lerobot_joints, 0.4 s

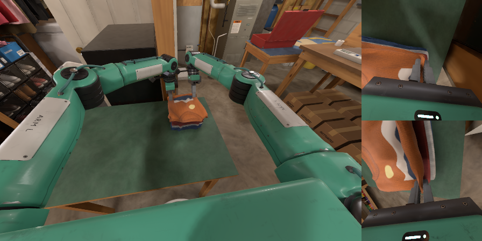R joints 87 10 -92 32 100 -109 -67, 733 -185 85, -43 0 -90, 90 0 -43, 8. L joints 94 0 -105 51 102 -81 -40, 725 -40 87, 0 0 -100, 100 -1 0, 7. Torso joints 565. Base. Head -9 49. Camera 134 -12 553, 65 -10 -75, -15 -99 0
{"right_j1.pos": 86.8, "right_j2.pos": 10.2, "right_j3.pos": -91.8, "right_j4.pos": 31.5, "right_j5.pos": 100.1, "right_j6.pos": -109.5, "right_j7.pos": -67.4, "right_grip.pos": 7, "left_j1.pos": 94.4, "left_j2.pos": -0.2, "left_j3.pos": -104.8, "left_j4.pos": 51.3, "left_j5.pos": 102.5, "left_j6.pos": -81.0, "left_j7.pos": -40.5, "left_grip.pos": 7, "t1.pos": 564.8, "forward.pos": 0.0, "left.pos": 0.0, "turn_left.pos": 0.0, "pan.pos": -8.6, "tilt.pos": 48.7}

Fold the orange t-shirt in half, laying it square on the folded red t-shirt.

{"right_j1.pos": 87.0, "right_j2.pos": 8.6, "right_j3.pos": -91.9, "right_j4.pos": 28.1, "right_j5.pos": 99.6, "right_j6.pos": -109.7, "right_j7.pos": -69.3, "right_grip.pos": 33, "left_j1.pos": 94.4, "left_j2.pos": -0.6, "left_j3.pos": -104.6, "left_j4.pos": 50.1, "left_j5.pos": 102.3, "left_j6.pos": -81.2, "left_j7.pos": -41.2, "left_grip.pos": 28, "t1.pos": 564.8, "forward.pos": 0.0, "left.pos": -0.1, "turn_left.pos": 0.0, "pan.pos": -8.6, "tilt.pos": 48.7}
